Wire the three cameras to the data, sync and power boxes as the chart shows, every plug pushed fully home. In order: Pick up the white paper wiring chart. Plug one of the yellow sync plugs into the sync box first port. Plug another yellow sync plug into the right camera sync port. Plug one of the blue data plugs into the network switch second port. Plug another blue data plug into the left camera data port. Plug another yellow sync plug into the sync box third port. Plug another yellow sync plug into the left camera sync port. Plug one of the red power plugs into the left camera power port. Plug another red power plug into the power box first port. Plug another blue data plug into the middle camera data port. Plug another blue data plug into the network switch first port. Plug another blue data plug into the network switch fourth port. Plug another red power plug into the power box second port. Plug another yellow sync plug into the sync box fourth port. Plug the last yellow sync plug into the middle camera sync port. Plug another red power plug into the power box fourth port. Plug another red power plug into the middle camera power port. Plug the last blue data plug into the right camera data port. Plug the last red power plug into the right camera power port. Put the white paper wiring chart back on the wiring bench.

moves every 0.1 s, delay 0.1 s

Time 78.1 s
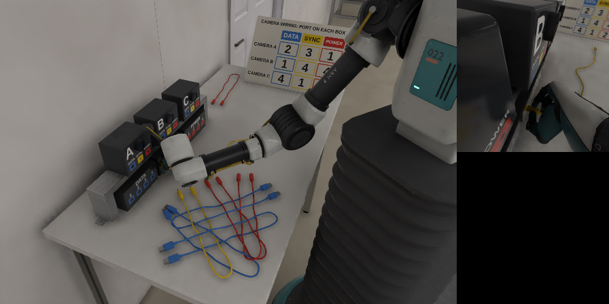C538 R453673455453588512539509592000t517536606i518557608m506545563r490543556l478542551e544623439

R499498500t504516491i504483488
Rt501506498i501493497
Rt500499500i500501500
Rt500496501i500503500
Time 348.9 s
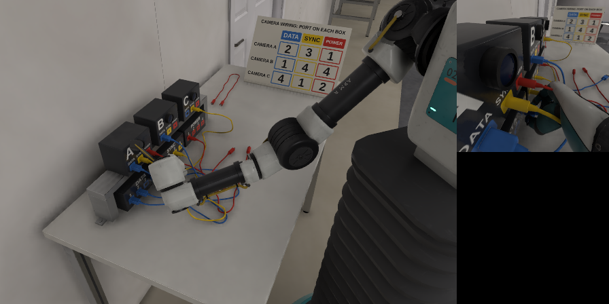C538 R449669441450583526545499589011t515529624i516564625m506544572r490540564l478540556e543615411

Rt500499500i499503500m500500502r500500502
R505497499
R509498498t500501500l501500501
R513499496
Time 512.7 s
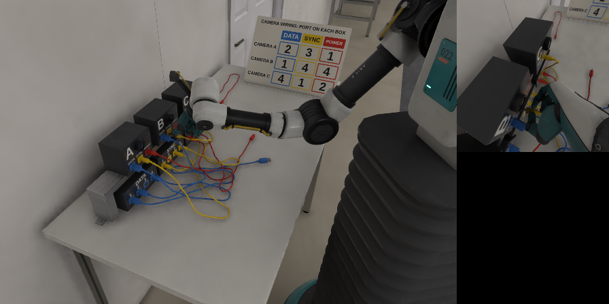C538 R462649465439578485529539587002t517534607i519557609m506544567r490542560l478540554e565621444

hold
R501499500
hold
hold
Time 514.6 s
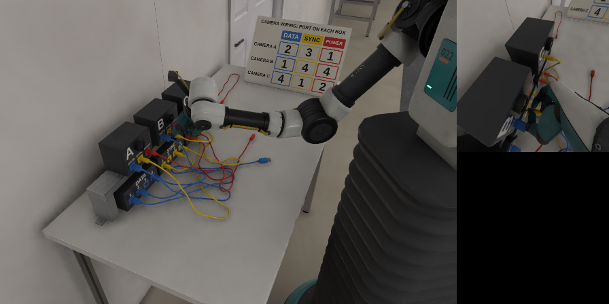C538 R460649466439578485529539587002t517534607i518557609m506544565r490543558l479541553e564620444

R497498502t504519489i504482488m500501498
R497498502t505521487i504481486
R496499503t506523485i504479484
R496498503r500500499
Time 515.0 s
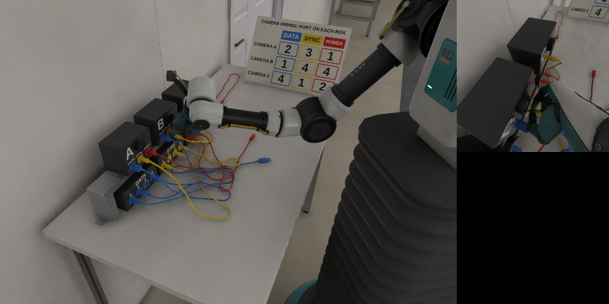C538 R459649466439578485529539587002t515534606i519557609m506545563r490543557l478542551e563619444

R495498503
R495499503
R496499503
hold
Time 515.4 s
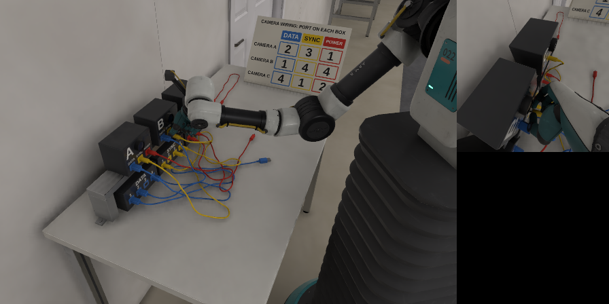C538 R458649467439578485528539588002t514534607i519557609m506545563r490543556l478542551e562618444

hold
hold
Rt504516491i503486491
Rt504517489i503484489
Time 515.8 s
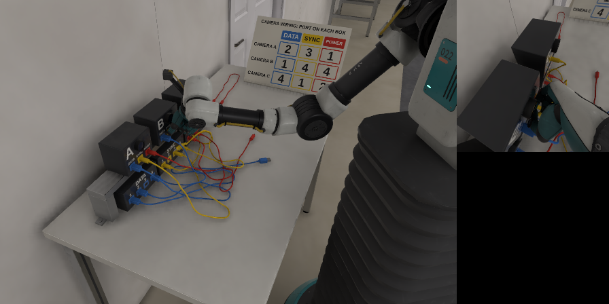C538 R457649467439578485529539587000t516541603i520550605m506545563r490543556l478542551e561618444

R502499500t504518489
R501499501t505519487i504482487
Rt505520487
R501499500t505520486i504482486
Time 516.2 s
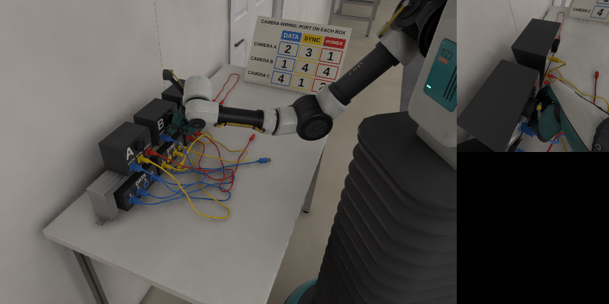C538 R457649467439578485529539587000t516541605i520549606m506545563r490543556l478542551e561618444

Ri504483486l500500499
R503499500t504516489i503487489m500501498r499501498l500501498
Rt503511493i502491493m500501497
Rt502506496i501495496r500501498l500501498
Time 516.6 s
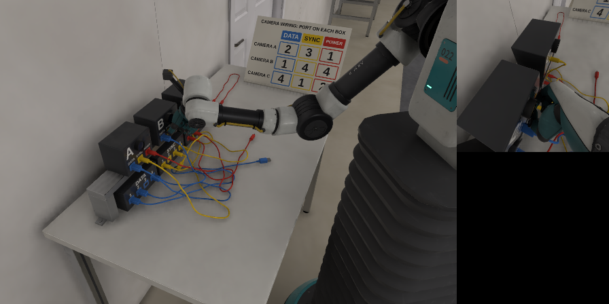C538 R457649467439578485529539587000t516541605i520550607m506546561r490543555l478543549e561618444

R502499499t502501498i501500499m500501498r500501498l499501498
Rt501499500i500502501m500500501r500501500l500500501
Rt501499500i500502501m500499504r500499503l501498503
R505498498m500498506r500498505l502498505
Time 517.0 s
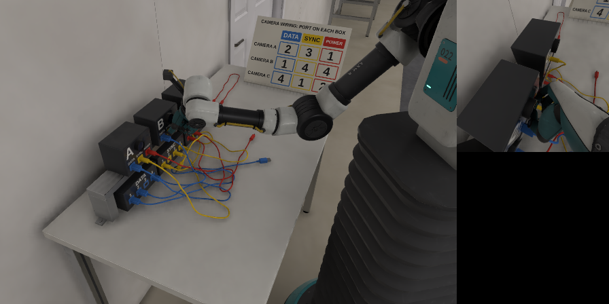C538 R457649467439578485529539587000t516539605i520551607m506546561r490544555l477543550e561618444

R511498496i501501500l501498504
R521497493t501499500i501502500m500499504r500499503l501499503
R529497490t501497500i500504500m500499505r500499504l501499504
R538497492505499499500t500490501i498512501m500499507l500499504
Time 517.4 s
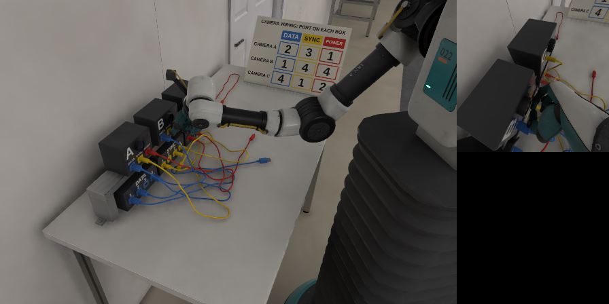C538 R464648465439578485529539587000t517538605i521554607m506544568r490541560l479540554e567622444

R543499497511497497500t500490501i498512501m500500506l500499502
R546505508516496495500t500493501i498508501m500500504r500500502l500500502
R546512520519495494500t500498500i499502500r500500502
R539516529520495494500r500500502l500500502
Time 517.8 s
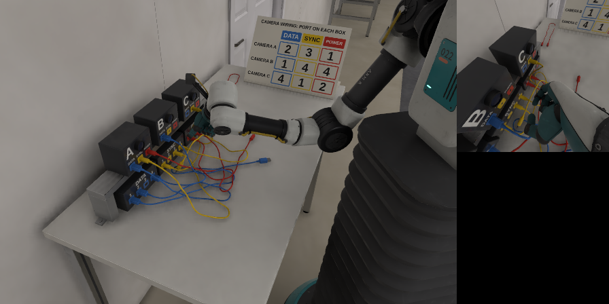C538 R481650468444583497526520594011t517529606i518565608m506543574r490541563l478540558e581629443

R529516532520495495500t500501500r500500502
R516510523514496497500
R508505511507498498500i499499500r500500502l501500501
Rt500501500r500499501
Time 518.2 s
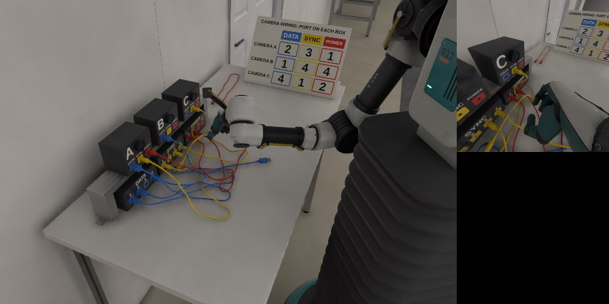C538 R488655478448585510521501598010t517530606i518565608m506543574r490541565l478539559e590632448

Ri500499500
hold
hold
R493502503500492500500
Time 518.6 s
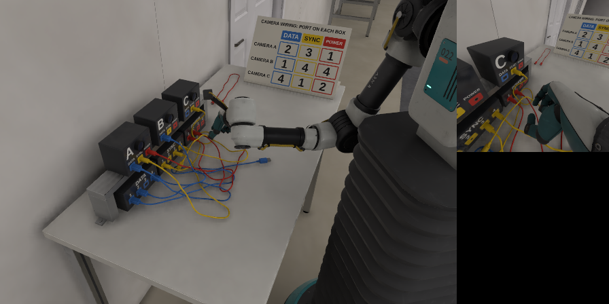C538 R488655478448585511521500598009t517530606i518564608m506543574r490540566l479539560e590632448

R484505506500484500500
R479509509500479500500
R479513509500479500500
R482515508500479501500
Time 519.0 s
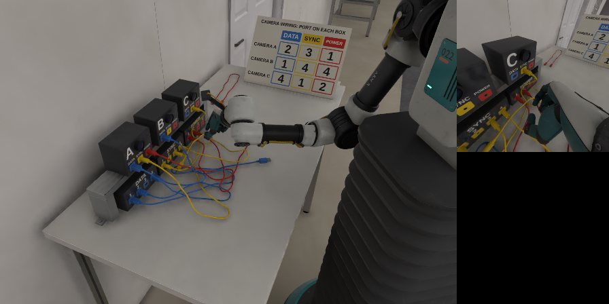C538 R481658480448585498497500600009t517530606i518564608m506543574r490540566l479539560e590631455

R485516508500480501500
R489517506500481501500
R492517505500484501500
R494517502500490500500
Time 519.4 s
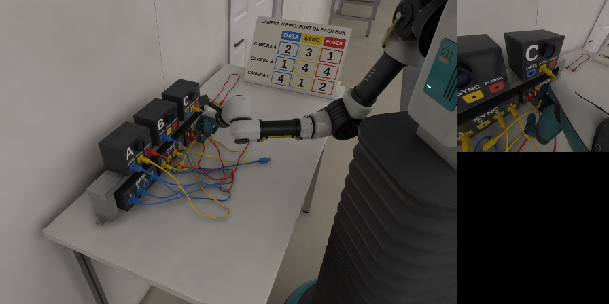C538 R475664482449585486474500597009t517530606i518564608m506543574r490540566l479539560e591629462

R495515500
R497511499
R500508499
hold
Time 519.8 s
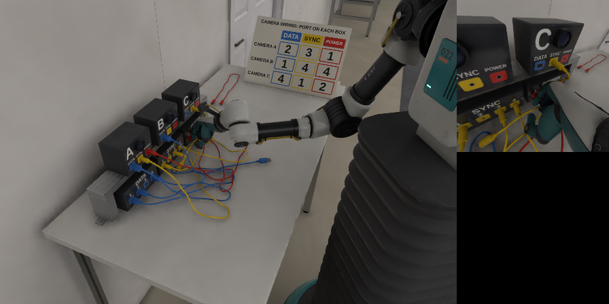C538 R473670483450585483468500595009t517530606i518564608m506543574r490540566l479539560e589629462

hold
hold
hold
Rt500504500i500495500
hold
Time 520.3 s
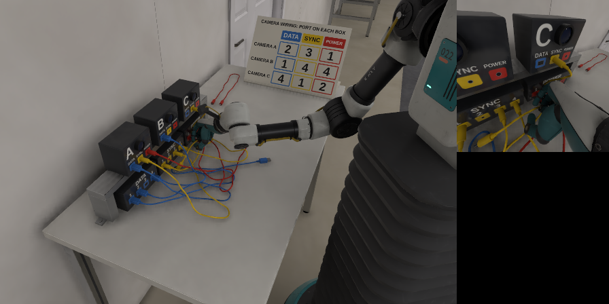C538 R473671483450585483468500595007t517531606i518563608m506543574r490540566l479539560e589629461

Ri500495500
Rt501502500i501495500
Ri501495500
Rt500502500i501495500
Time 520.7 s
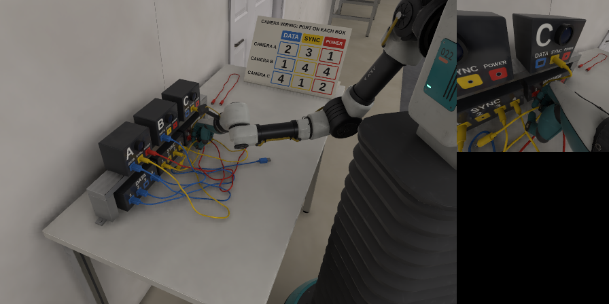C538 R473671483450585483468500595000t518535606i519556608m506543574r490540566l479539560e589629461

Rt500503500i501494499
Rt499504500i500494499
Rt500504500
Rt500505499i501495498
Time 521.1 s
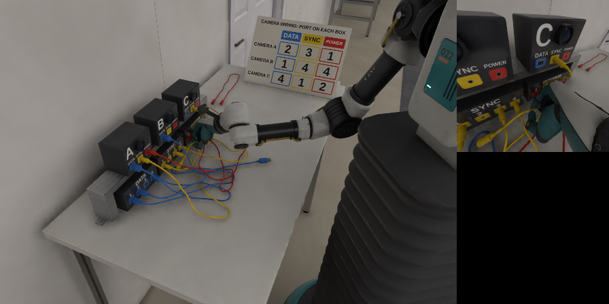C538 R473671483450585483468500595000t518537608i519552609m506543574r490540566l479539560e589629461

Rt500505499i500499499
Rt500502498i501497498
Rt500505497i501494497m500500498r500501498l500500498
Rt500505496i501493496m500500497r500500497
